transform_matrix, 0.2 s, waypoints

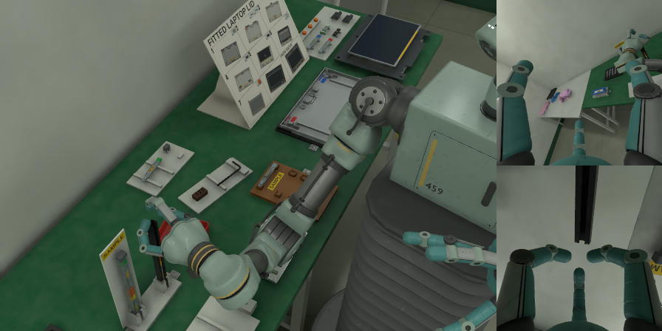R 467 -461 1024, -12 -99 -7, 87 -14 47, 27, tips 0 -21 133, 18 11 133, -19 11 132. L 431 55 1254, 61 -79 -11, -78 -56 -28, 142, tips 0 82 147, 71 -41 147, -71 -41 147. Base. Camera 894 127 1881, -54 -44 -72, -63 78 0
right matrix: 0.470 0.874 -0.124 0.467 0.002 -0.142 -0.990 -0.461 -0.883 0.465 -0.069 1.024; gripper: 0.027; thumb: 0.000 -0.021 0.133; index: 0.018 0.011 0.133; middle: -0.019 0.011 0.132
left matrix: -0.156 -0.778 0.608 0.431 -0.251 -0.564 -0.786 0.055 0.955 -0.276 -0.107 1.254; gripper: 0.142; thumb: 0.000 0.082 0.147; index: 0.071 -0.041 0.147; middle: -0.071 -0.041 0.147
base: 0.000 0.000 0.000

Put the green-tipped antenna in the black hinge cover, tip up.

right matrix: 0.575 0.804 -0.150 0.429 0.216 -0.326 -0.920 -0.515 -0.789 0.497 -0.361 1.063; gripper: 0.029; thumb: 0.000 -0.022 0.132; index: 0.019 0.011 0.133; middle: -0.020 0.011 0.132
left matrix: -0.157 -0.778 0.609 0.431 -0.251 -0.564 -0.786 0.055 0.955 -0.277 -0.107 1.254
